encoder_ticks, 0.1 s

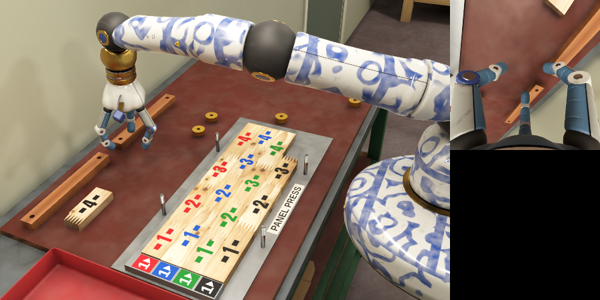R joints -21 72 -49 39 -134 -79 173, 712 72 91, 5 0 -100, 100 -2 5, 68, tips 0 -42 147, 36 21 146, -36 21 147. Torso joints 562. Base. Camera 89 816 722, 38 -72 -58, -90 -44 -3
1811,2865,1491,2489,529,1152,4018,68,0,-42,147,36,21,146,-36,21,147,562,0,0,2048

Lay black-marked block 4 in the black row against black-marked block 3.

1810,2863,1491,2493,529,1153,4016,68,0,-42,147,36,21,147,-36,22,146,562,1,45,2048
